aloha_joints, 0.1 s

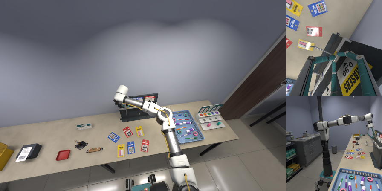R joints 99 6 -91 67 87 -87 62, 723 56 265, 20 0 -98, 98 -1 20, 13, tips 0 -1 197, 18 8 200, -16 8 200. Torso joints 414. Base. Camera 68 -16 1101, 69 -11 -72, -15 -99 0
[1.727, 0.098, -1.590, 1.172, 1.523, -1.524, 1.087, 0.08, 0.000, -0.001, 0.197, 0.018, 0.008, 0.200, -0.016, 0.008, 0.200, 0.414, 0.000, 0.000, 0.000]

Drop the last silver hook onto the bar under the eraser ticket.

[1.722, 0.101, -1.601, 1.180, 1.523, -1.511, 1.093, 0.00, 0.000, 0.005, 0.195, 0.004, 0.003, 0.196, -0.003, 0.003, 0.196, 0.414, 0.000, 0.000, 0.000]
